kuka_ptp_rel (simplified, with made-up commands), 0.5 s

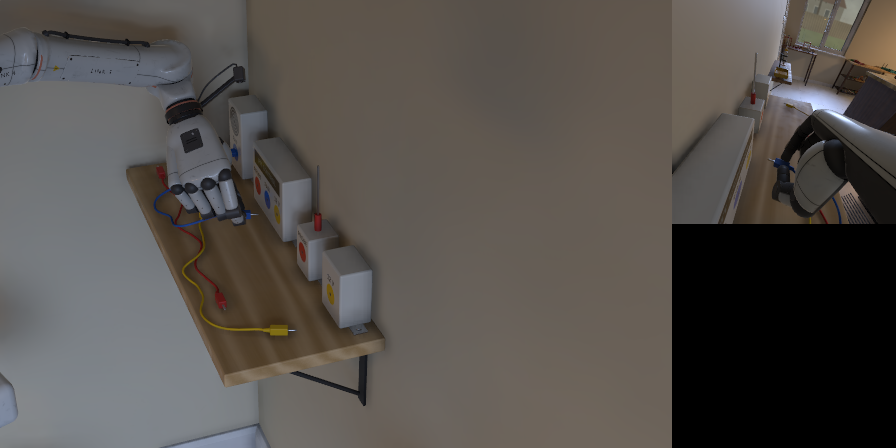R joints -2 16 94 -74 100 113, 610 -162 43, 28 -24 -93, -56 -83 4, 0, tips 23 50 154, 26 79 157, 9 64 89, -14 61 79, -31 59 72. Torso joints 308. Base. Camera -364 -1525 1050, 56 64 -52, 76 -65 1

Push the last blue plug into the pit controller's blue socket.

PTP_REL {A1 -2.84, A2 -1.88, A3 3.71, A4 1.89, A5 -11.41, A6 -0.98}
